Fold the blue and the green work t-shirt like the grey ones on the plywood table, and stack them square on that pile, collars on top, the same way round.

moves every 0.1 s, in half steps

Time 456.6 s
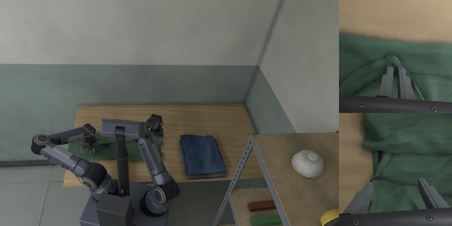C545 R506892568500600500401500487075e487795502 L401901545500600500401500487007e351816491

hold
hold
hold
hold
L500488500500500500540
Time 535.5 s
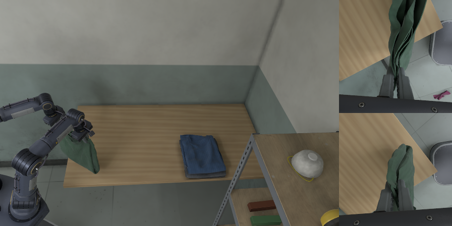C545 R411815500508599515453517414007e372756421 L368815524508598516454518413005e293762478

R526492475490476504500 L506492441489478505500
R524492476490476504500 L506492441490478504500
R526490475489476503500 L509492438489476503500
R523492478489476503500 L511492437489476503500
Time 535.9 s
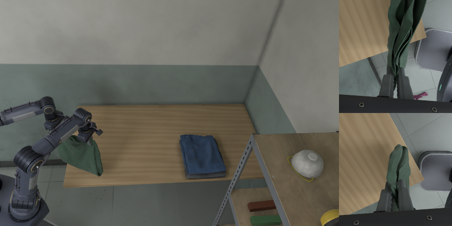C545 R417814495503600508469508405007e373757424 L370814512503600509469510405005e296764474

R522492479490478501500 L511492439489476503500
R520492480491480503500 L511494445489478503500
R519492482491480503500 L509494449490480501500
R513494485493484501500 L508494459493484501500
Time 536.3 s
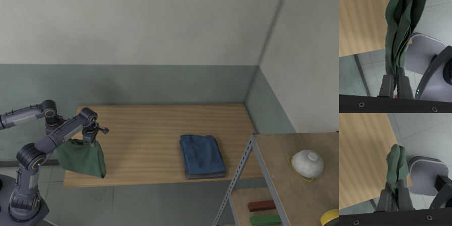C545 R422813492500600502483502401007e374757428 L373813500501600502483502401005e299765471

R507494487494488500500 L505494468494490503500
R503496494 L502496482496494501500
hold
hold
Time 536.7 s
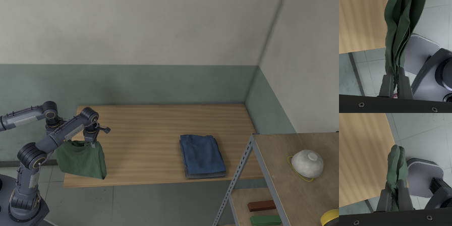C545 R423812491500600500487500401007e374757430 L374812497500600500487500401005e301766470

hold
hold
hold
R496496499 L494498500
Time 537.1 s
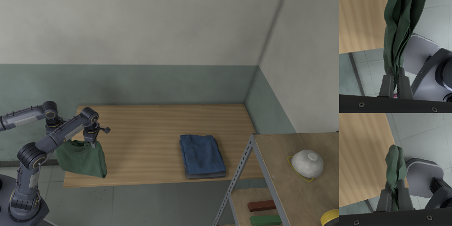C545 R423812491500600500487500401007e374757430 L374812497500600500487500401005e301766470

R493496498 L493498501
hold
R496498499
hold
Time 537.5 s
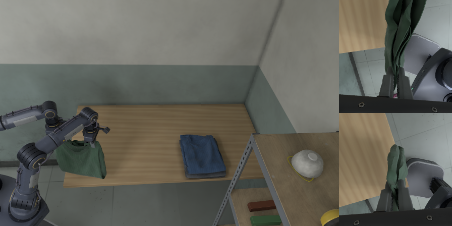C545 R423812491500600500487500401007e374757429 L373812497500600500487500401005e300766470

hold
hold
hold
hold
hold
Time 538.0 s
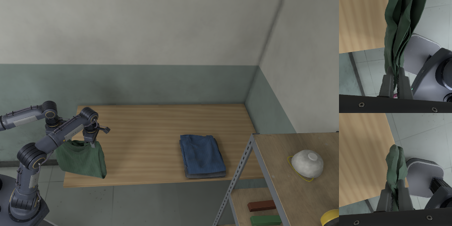C545 R423812491500600500487500401007e374757429 L373812497500600500487500401005e300766470

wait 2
R496494499 L496496499
R496484499e496486507 L496486499e502488493
R497468500e496468507 L496470499e502470493
R497458500e499458504 L497458497e500458497
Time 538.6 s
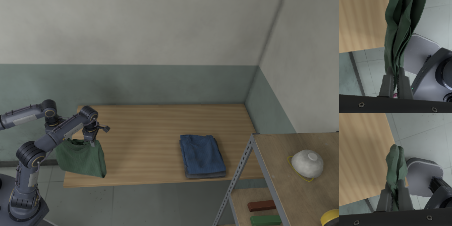C545 R423809491500600500487500401007e373754430 L373809497500600500487500401005e301763470

R497462497e501462501 L499462499e501462501
R497474497e500474503 L497472500e501474501
Re500490503
hold
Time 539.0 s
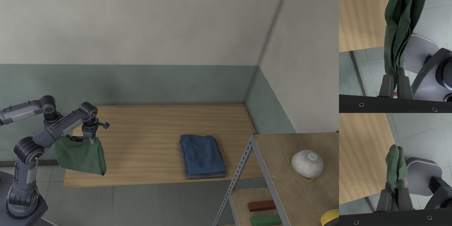C545 R423804491500600500487500401007e373748430 L373803497500600500487500401005e301757470

hold
hold
hold
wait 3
B500499500
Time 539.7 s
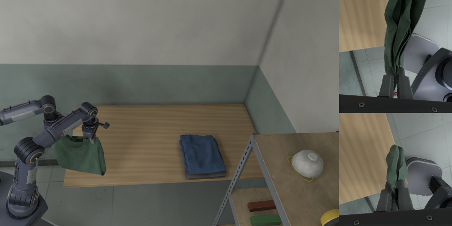C545 R423804491500600500487500401007e373748430 L373803497500600500487500401005e301757470

B502493501
B505483503
B508471506
R506500497 B510461507
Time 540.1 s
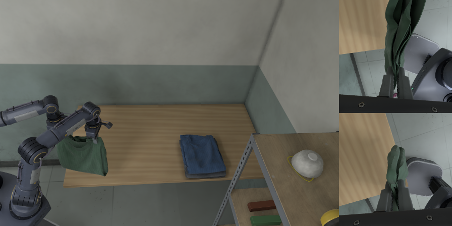C545 R428803491500600500488500401007e380749430 L379803497500600500488500401005e307757469

B512451509
B514445510
B516440511
B517437511
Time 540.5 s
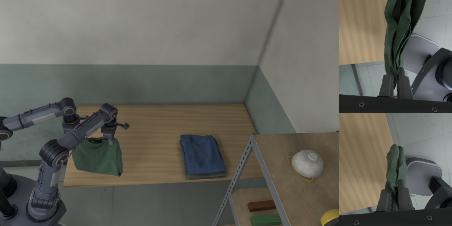C545 R447803491500600500490500400007e403749428 L397803496500600500490500400005e329757465

B517435512
B517436512
B516439512
B515443510
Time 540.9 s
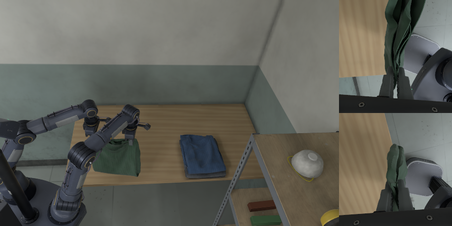C545 R476804491500600500494500400007e431748427 L427804494500600500494500400005e356757462

B513449509
B511458508
B508467506
B506477504
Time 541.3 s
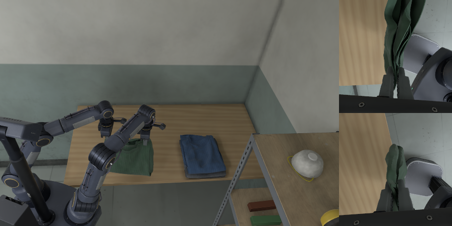C545 R494803492500600500496500400007e450748427 L444803494500600500497500400005e374757460

B503488502
B502494502
B504491502
B508482504
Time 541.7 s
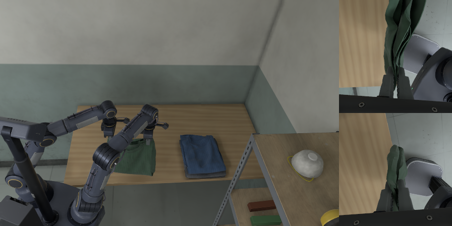C545 R497803493500600500497500400007e455748427 L447803495500600500497500400005e378757460

L507502499 B512472506
B516463509
B519456510
B522450512
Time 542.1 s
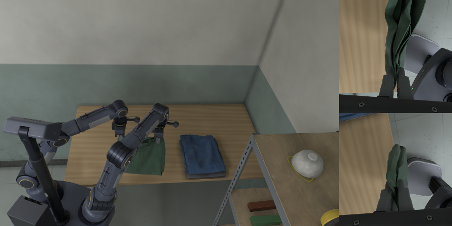C545 R512803497500600500499500400007e471749431 L462803498500600500500500400005e394758461

B524446513
B526442514
B527438514
B528436515
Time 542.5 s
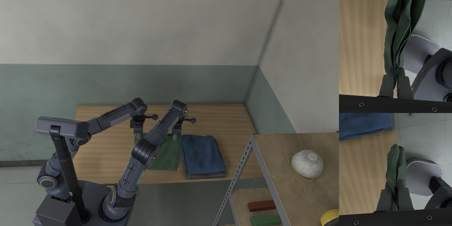C545 R536803505500600500504500400007e497749437 L486804504500600500504500400005e419758465

B529436515
B528437515
B526442513
B525445513
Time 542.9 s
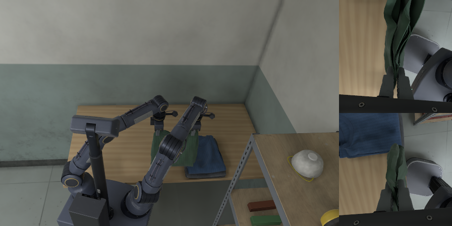C545 R561803515500600500508500400007e526748445 L512804512500600500508500400005e446757469

B522451512
B519457510
B515465508
B512473506
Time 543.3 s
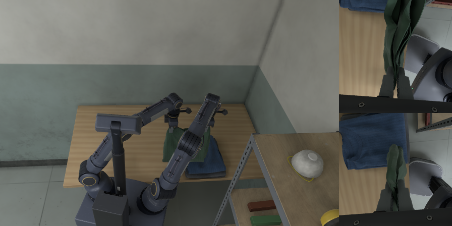C545 R579803523500600500511500401007e545748452 L529804518500600500511500401005e465757473

B508482504
B504491502
hold
hold
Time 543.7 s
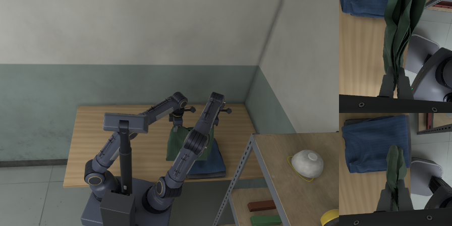C545 R583803525500600500512500401007e550748454 L534804519500600500512500401005e470757474

hold
hold
hold
hold
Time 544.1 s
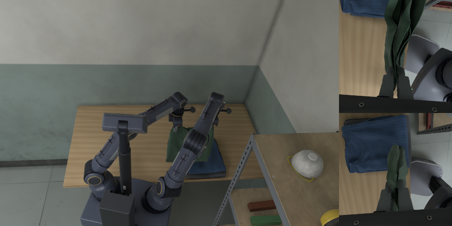C545 R583803525500600500512500401007e550748454 L534804519500600500512500401005e470757475

hold
hold
hold
hold
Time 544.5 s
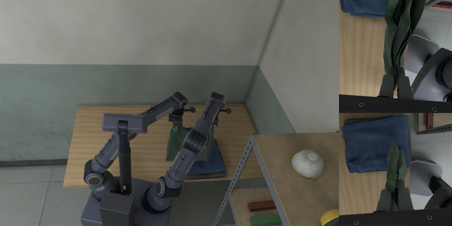C545 R583803525500600500512500401007e550748454 L534804519500600500512500401005e470757475

hold
hold
hold
hold
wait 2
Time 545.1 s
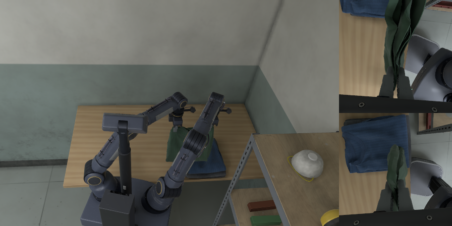C545 R583803525500600500512500401007e550748454 L534804519500600500512500401005e470757475

B502495500
B506483501
B511470502
B514464503
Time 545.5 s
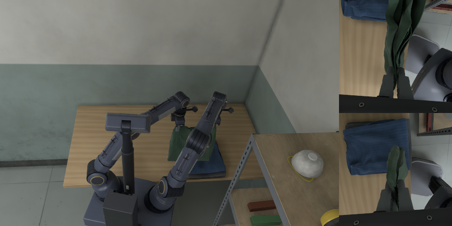C545 R589803526500600500512500401007e557748455 L539803521500600500512500401005e477757476

B513468502
B508480501
hold
hold
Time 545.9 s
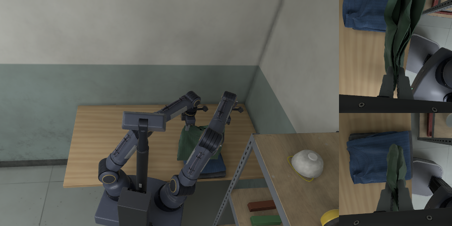C545 R600804529499600500512500401007e567748457 L550804523499600500513500401005e486757478

hold
hold
hold
hold
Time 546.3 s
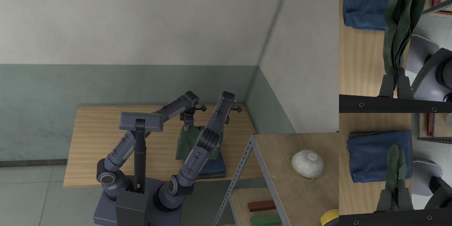C545 R599804529500600500512500401007e566749458 L549804523500600500513500401005e486758478

hold
hold
hold
hold
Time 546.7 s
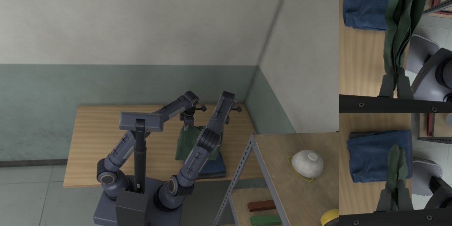C545 R599803529500600500512500401007e566748457 L549803523500600500513500401005e486757478

hold
hold
hold
hold
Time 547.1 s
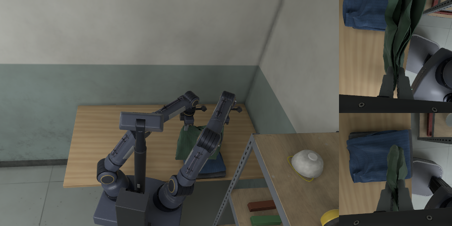C545 R599803529500600500512500401007e566748457 L549804523500600500513500401005e486757478

hold
hold
hold
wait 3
R502498493 L502498493
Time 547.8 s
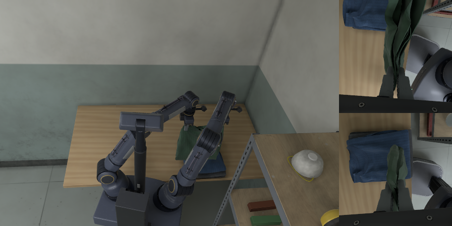C545 R599803529500600500512500401007e566748457 L549804523500600500513500401005e486757478

R507498487 L509498486
R514498480500498500500 L514500478500498500500
R519498479 L519500473
R522500476499498499500 L520500472500498500500
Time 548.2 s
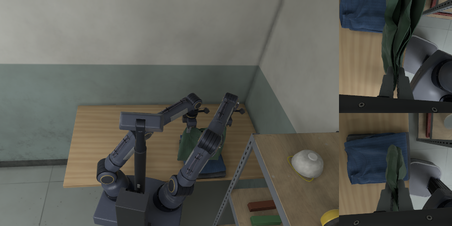C545 R603804525500600500513500401007e567748455 L553804518500600500513500401005e488758476

R522500473499496499500 L522500471499496499500
R523500472 L522500468
R523500472499496499500 L522500465499496499500
R520502472 L522502465
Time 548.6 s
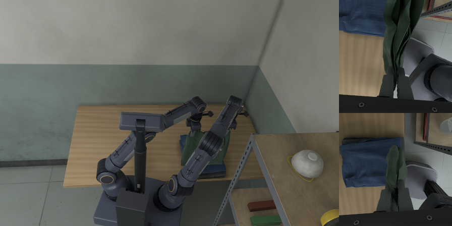C545 R608804520500600499516499401007e569749453 L559804512500600499516499401005e491760474

R520502472497496500500 L523502466497496500500
R520504472 L522504465497496500500
R520506475499496499500 L520506466499496499500
R517508475499494499500 L520510466499496499500
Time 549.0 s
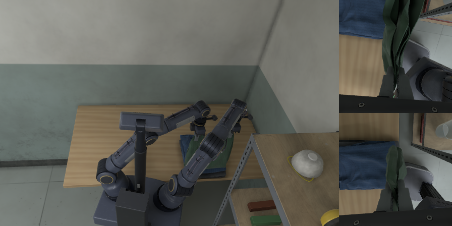C545 R613806514501600497519497402007e570749450 L564806505501600498518498402005e494762472

R517512475497494500500 L519514468497494500500
R516516479497496500500 L516516471497494500500
R513516482499496499500 L514516475497496497500
R509510483499498499500 L510512479499496499500
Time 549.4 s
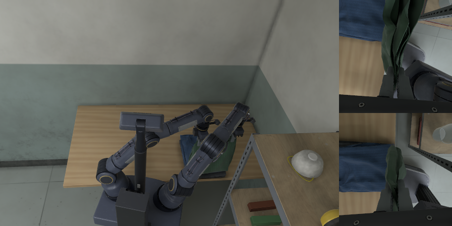C545 R616809511501600496522496402007e570749449 L568809500501600496521496402005e496763470

R506508486499498499500 L506508483
L502504490
L499500496499500499500
hold
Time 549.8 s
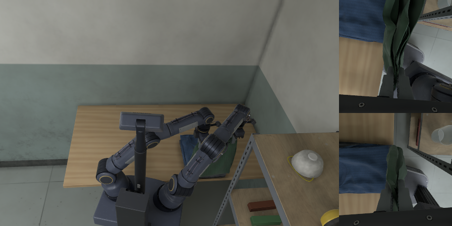C545 R618810509501600495523495403007e570749449 L569810498502600495522495403005e497763469

L496498499
hold
hold
hold
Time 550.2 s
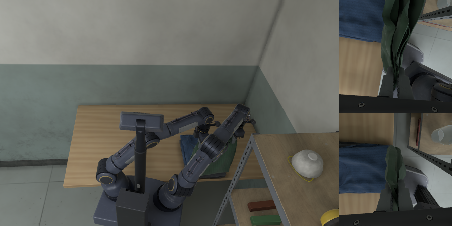C545 R618810509501600495523495403007e570749449 L569810498502600495522495403005e497763469

hold
hold
R497498497
hold
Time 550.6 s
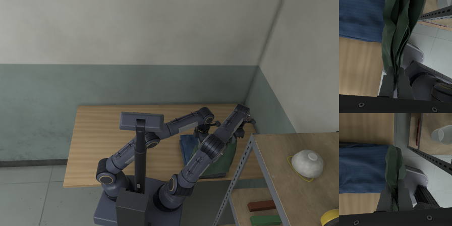C545 R618810509501600495523495403007e570749449 L569810498502600495522495403005e497763469

hold
hold
hold
hold
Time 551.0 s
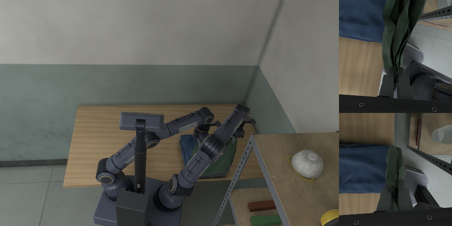C545 R618810509501600495523495403007e570749449 L569810498502600495522495403005e497763469

hold
hold
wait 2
R496502501 L496504501
R496510507 L496512507499498501500
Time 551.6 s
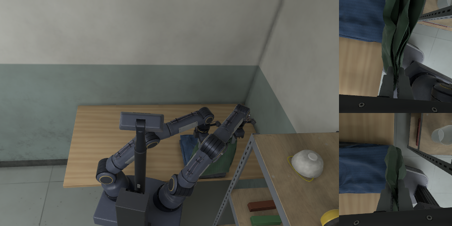C545 R617811509501600495523495403007e570749449 L569811498502600495522495403005e497763469

R496516513497500500500 L494518514
R494520517 L493522518497500500500
R494520520496500499500 L493522524
R493520524 L493520527496500499500
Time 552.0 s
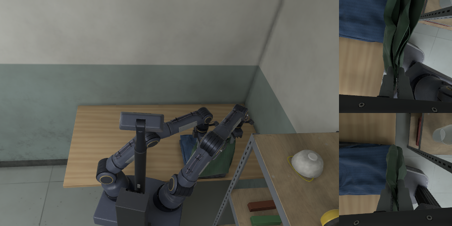C545 R617815513501600493522493403007e570749454 L568815502501600494523493403005e497764472

R494520528496500499500 L494520528496500499500
R494518528496502499500 L493518530496502499500
R494516528496502499500 L491518531496502499500
R493516527496502499500 L492516532496502499500
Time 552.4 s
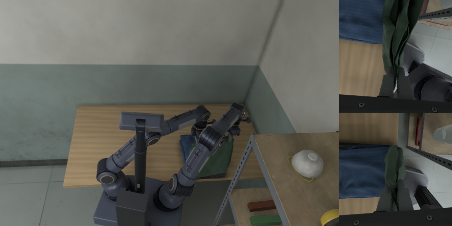C545 R616820520502599490521490403007e569750462 L567820509502600490521490403005e497765476

R494516528496502499500 L494516531493502498500
R495516527496502499500 L494516531
R494518528496502499500 L493518530496502499500
R493518527496502499500 L493518530496502499500
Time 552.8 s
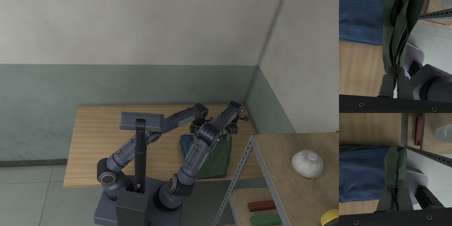C545 R615824526502599486520486403007e569752471 L566824516502599487520486403005e498767482

R493520527496502499500 L493520530496500499500
R494520525496502499500 L493520530496500499500
R494520525496500499500e492516544 L493520530496502499500
R494518525496500499500 L494520528496502499500
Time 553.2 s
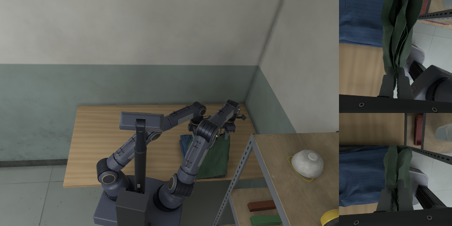C545 R615829532503598483518483403007e568755479 L565828523503599483518483403005e499770487

R493520527496502499500 L494522528496502499500
R494520525496502499500 L494522528496502499500
R495522527496502499500 L493522530494500500500
R494520525 L493520530494500500500
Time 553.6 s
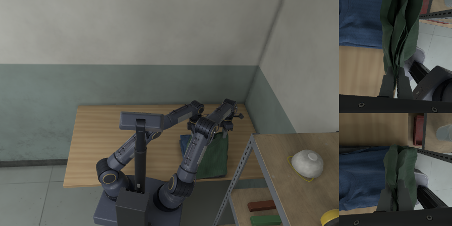C545 R614833537504598480517480404007e567760487 L564833529503598481517480403005e500774493

R494522525497502500500 L493522527496502499500
R494520525496500499500 L494522525496502499500
R494520523496500499500 L494522525
R494518520 L494518523497500500500
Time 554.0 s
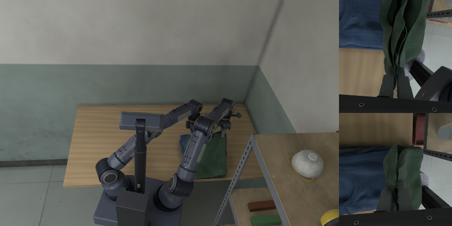C545 R613838544504597477516476404007e567764494 L564839536503597477516477404005e501779499

R496514515499502499500 L493514515
R497510511 L494510511499502499500
R497504506 L496504507
L496500501499500499500
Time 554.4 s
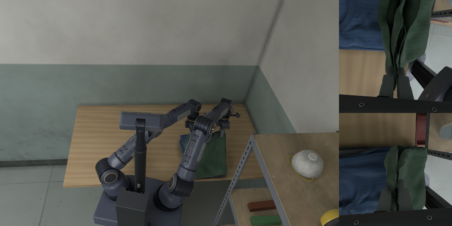C545 R613841547504597476515476404007e568767497 L563841539503597476515476404005e501781502

L497498497
hold
R497496497499500501500
hold
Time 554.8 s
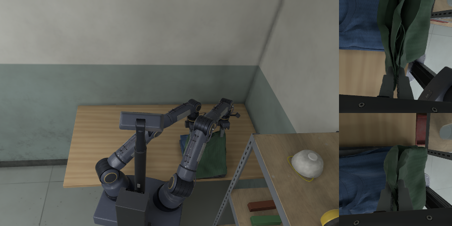C545 R613841547504597476515475404007e568767497 L563841539504597476515475404005e501781502

hold
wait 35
R496498499
R493498498 L493498498 B501498500
R487498498 L489498497 B501496500
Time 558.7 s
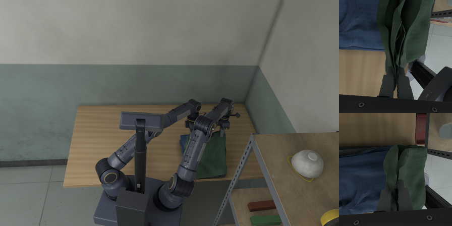C545 R612841547503597475515475404007e568767497 L563841539504597476515475404005e501781502

R484498498 L483498497 B502494500
R479498495 L479498495 B502492499
R476496495 L476498495 B503489499
R472498494 L472498494 B504487500
